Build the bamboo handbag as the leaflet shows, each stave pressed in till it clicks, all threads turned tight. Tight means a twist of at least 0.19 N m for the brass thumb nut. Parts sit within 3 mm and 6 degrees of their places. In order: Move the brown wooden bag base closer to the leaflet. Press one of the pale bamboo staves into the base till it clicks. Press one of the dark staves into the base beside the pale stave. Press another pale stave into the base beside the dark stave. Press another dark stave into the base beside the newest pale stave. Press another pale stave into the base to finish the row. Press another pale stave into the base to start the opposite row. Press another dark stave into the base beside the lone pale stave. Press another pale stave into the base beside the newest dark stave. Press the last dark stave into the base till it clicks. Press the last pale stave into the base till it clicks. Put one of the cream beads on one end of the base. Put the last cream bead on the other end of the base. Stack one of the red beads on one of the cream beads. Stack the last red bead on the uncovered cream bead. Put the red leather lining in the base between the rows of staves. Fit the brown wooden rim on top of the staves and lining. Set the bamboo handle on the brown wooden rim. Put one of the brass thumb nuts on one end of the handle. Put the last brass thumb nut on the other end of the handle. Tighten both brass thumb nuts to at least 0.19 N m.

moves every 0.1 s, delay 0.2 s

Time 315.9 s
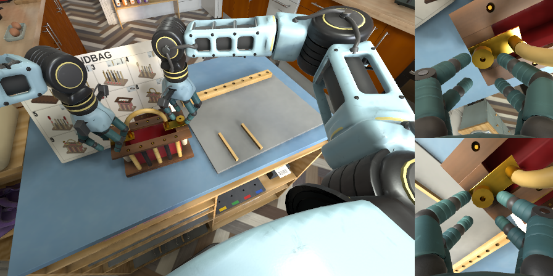C554 R482604349500600499405500531030t519477631i519523631m481523631r481477631e557543336 L436603322500600500600500495030t519523631i519477631m481477631r481523631e408527253 E469554

hold
R500499499501502500500t500505500i500495500m500495500r500505500 L499500500500502500500t500495500i500505500m500505500r500496500
R501500498501506500500 L498500500501507500500
R502500498501508500500t500505500i500495500m500495500r500505500 L498501500501509500500t500495500i500505500m500505500r500496500
Rt499500500i500495500m500495500r500504500 L499500500t500496500i500501500m500505500r500496500
R502500497501513500500t500512496i500483494m500484494r500516494 L498500500500515499500t499500500r500496500
R504500496500530500500t500523489i500468482m500470483r500530483 L495500501500534500500t500490496i500518493m500515494r500485494
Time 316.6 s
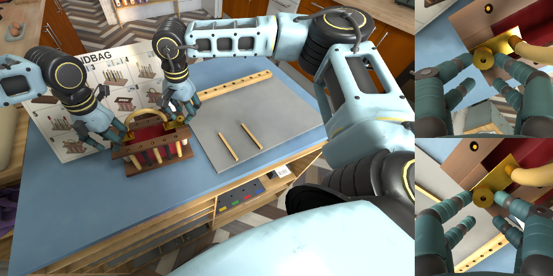C554 R482604349500600500407500536023t519480632i519520631m481519631r481481631e557543336 L435604322500600500599500488023t519519631i519480631m481481631r481520631e407528253 E469554

R506500494500547500500t500529484i500461474m500465476r500535476 L492500503500553500500t500479490i500534483m500529484r500471485e496511502
R506499492500556500500t500524488i500465479m500479486r500522486 L491500505500564500500t500474487i500540476m500533478r500467479e498511503
R505498491500558500500t500524489i500466480m500479487r500521487 L492499507500567500500t500477489i500536479m500521486r500479487e500511504
R504498490500559500500i500466481m500480488r500520488e503495499 L494499508500567500500i500535481m500520488r500481489e502512506
R502498490500559500500t500523490e501494499 L496499509500567500500t500479490i500533482m500518489r500483490e503513507
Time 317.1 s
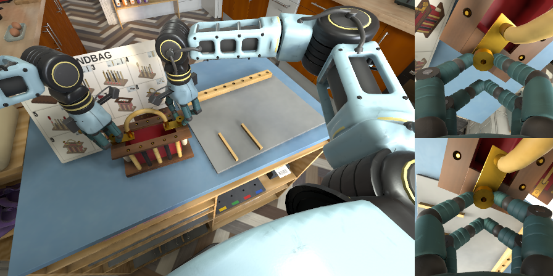C554 R484604348500600500434500575018t518483630i519517630m481505626r481495626e559542335 L433604323500600500579500439018t519516630i519482631m481495626r481506626e406531254 E469554

R501498489500559500500i500467482m500481489r500519489e500495499 L499499509500567500500t500480491i500532483m500517490r500484491e504512508
R499499489500559500500t500522490i500468482m500482489r500518489e498496500 L501499509501568500500t500481492i500530485m500515491r500485492e505511508
R498499490500559500500t501520491i500469484m500483490r500517490 L503499509501567500500m500515492e507509509
R497499491500549500500t501519492i499471485m500485491r500515491 L504499507500555500500t500482492i500529485m500514492r500486492
R498499494500530500500i499472486m500486492r500514492 L504499503500533500500t500482493i500529487r500486493
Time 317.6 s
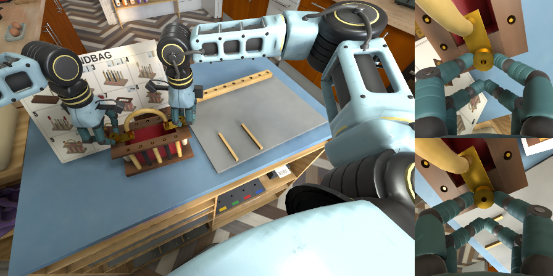C554 R485604344501600500517500599018t518483630i519517631m481505626r481495626e561540335 L431604327500600499489499401018t519516630i519482631m481495626r481506626e407536256 E469554

Rt500518493r500514493 L502499500500514500500i500528487m500513493r500487493
Ri499473487m500487493r500513493 Lt500482493
Rt500517493i499473487 L501499498t500483493i500526488r500488494
Ri499474487r500513493 Lm500511494r500489494
R501499499500497501500t500509497i500486495m500494497r500506497 L501499498501497500500t500491497i500513495m500506497r500494497
